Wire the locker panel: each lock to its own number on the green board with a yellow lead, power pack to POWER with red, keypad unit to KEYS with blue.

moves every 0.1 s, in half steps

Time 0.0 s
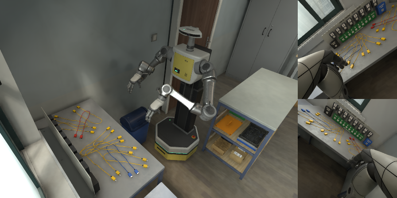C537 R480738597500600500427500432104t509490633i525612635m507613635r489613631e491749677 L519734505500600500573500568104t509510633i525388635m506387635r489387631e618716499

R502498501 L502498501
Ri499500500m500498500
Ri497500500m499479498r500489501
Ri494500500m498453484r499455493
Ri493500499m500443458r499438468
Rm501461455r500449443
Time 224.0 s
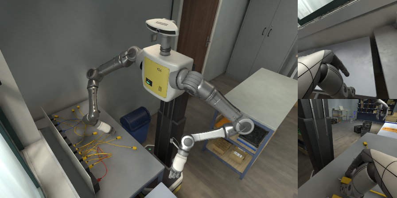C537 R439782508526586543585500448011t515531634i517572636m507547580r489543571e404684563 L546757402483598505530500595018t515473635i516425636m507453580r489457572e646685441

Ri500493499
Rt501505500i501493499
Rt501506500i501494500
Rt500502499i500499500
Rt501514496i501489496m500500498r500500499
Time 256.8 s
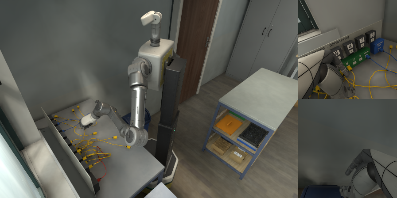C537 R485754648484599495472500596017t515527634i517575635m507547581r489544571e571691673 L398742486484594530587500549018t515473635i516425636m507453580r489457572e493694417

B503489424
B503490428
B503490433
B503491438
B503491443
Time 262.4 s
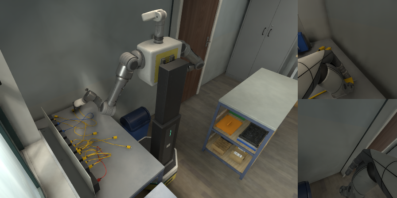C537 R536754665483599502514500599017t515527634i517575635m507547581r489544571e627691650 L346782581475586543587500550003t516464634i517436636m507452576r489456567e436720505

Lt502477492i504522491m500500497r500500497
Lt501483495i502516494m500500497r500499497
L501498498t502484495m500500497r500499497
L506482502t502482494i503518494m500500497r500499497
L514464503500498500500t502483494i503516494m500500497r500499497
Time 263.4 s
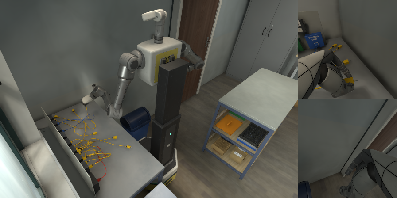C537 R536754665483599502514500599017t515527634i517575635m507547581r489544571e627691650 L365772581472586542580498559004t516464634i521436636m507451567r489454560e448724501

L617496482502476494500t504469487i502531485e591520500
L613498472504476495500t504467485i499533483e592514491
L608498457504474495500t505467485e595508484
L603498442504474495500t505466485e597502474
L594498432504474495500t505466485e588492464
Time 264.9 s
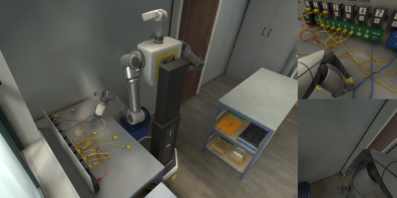C537 R536754665483599502514500599017t515527634i517575635m507547581r489544571e627691650 L396768531451585522502476597004t516463634i517436636m507451567r489454560e488724490

L450490441509462499500t505466485e475512525
L450490441508462501500t505466485e471512525
L450490441508460501500t505466485e470514533
L450490441508460501500t505466485e467514539
L450490443507460503500t505466485e461510534
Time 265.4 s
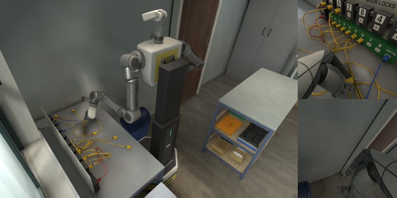C537 R536754665483599502514500599017t515527634i517575635m507547581r489544571e627691650 L382765516445583511469467589004t516463634i517436636m507451567r489454560e481727498

L450490441507460503500t505466485
L450490441507462505500t505466485
L450490441507462505500t505466485
L448492441507460505500t505466485e442500516
L448498441507462505500t505466485e440498510
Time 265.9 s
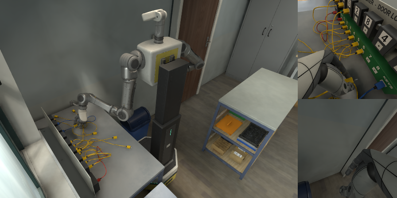C537 R536754665483599502514500599017t515527634i517575635m507547581r489544571e627691650 L368763500441580496442460571004t516463634i517436636m507451567r489454560e467728504

L449524445505472504500t505466485e449496503
L453546451501484503500t505466485e459496512
L459544458t505466485e468498522
L470528467t505466485e477500525
L483512483t505466485
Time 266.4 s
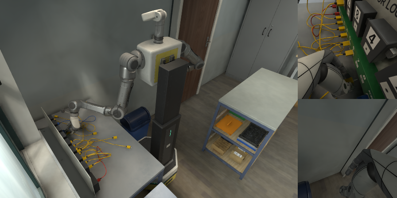C537 R536754665483599502514500599017t515527634i517575635m507547581r489544571e627691650 L357772489440580491435458563004t516463634i517436636m507451567r489454560e457727508

L496504494t505466485
Lt504469487i506530486
Lt503477492i504523491r500499500
Lt502484495i503516494
Lt502484495
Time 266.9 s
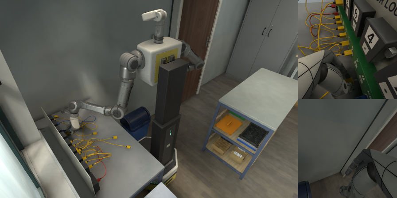C537 R536754665483599502514500599017t515527634i517575635m507547581r489544571e627691650 L357772489440580491435458564005t516464635i517436636m507451567r489453560e456727508

Lt502483494
L502498501t502483494
Lt502483494
Lt502483494
Lt502483494
Lt502483495
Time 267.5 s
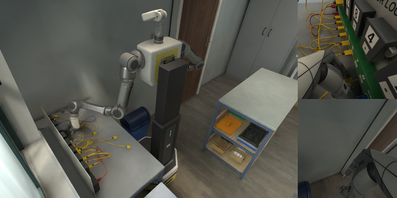C537 R536754665483599502514500599017t515527634i517575635m507547581r489544571e627691650 L357772489440580491435458564005t516464634i517436636m507451567r489453560e456728508

L499500497503500497500
L499498497509500495500
L498496495512502492500
L498498495513502488500e480498507
L498498495512502487500
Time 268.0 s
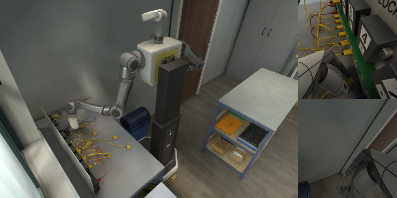C537 R536754665483599502514500599017t515527634i517575635m507547581r489544571e627691650 L357772489446584499433458561005t516464635i517436636m507451567r489453560e453727509

L499496497511504489500e479498515
L499496497509502493500
L501498498
L501498498501500498500
hold
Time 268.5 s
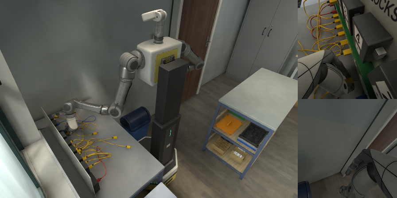C537 R536754665483599502514500599017t515527634i517575635m507547581r489544571e627691650 L357772488450586504432458560005t516464635i517436636m507451567r489453560e450727510

hold
L498498495499500504500e501500509
L493498491496502505500e501502513
L495498491e499502514
L496498494499500502500e497502514
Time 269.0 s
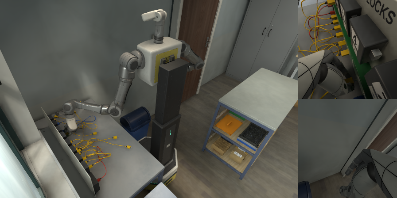C537 R536754665483599502514500599017t515527634i517575635m507547581r489544571e627691650 L355772487448585503433458561005t516464635i517436636m507451567r489453560e450727512

L496498494e496500509
L498500495
hold
hold
L494500493t502482494i502517494
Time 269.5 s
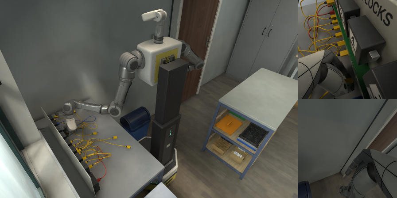C537 R536754665483599502514500599017t515527634i517575635m507547581r489544571e627691650 L355772486448585502433457561005t516464635i517436636m507451567r489453560e449727513

L489500489
L486500486t503480493i503519493
L484500485t503476491i504523491
L484502485t504473490i505526489
L483502483t504470488i506530487
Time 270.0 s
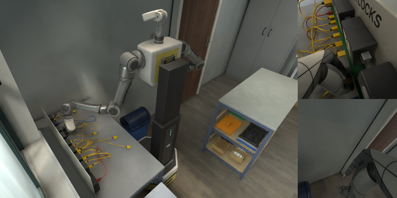C537 R537754666483599502514500599017t515527634i517575635m507547581r489544571e627691650 L353772485448586503433457561004t516463634i517436636m507451567r489453560e446726513

L483502484t504467485i507533484
Lt504464483i507536482
L489502489t504464483
L495500491t504465483
L498500495t504465483
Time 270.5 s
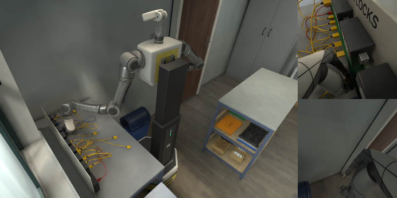C537 R536754665483599502514500599017t515527634i517575635m507547581r489544571e627691650 L352772485448585503433457561003t516463634i517435636m507451567r489453560e446726512

Lt504465483
Lt504465483
Lt504465483
Lt503473489i505528488
L500500496t501490497i502510497
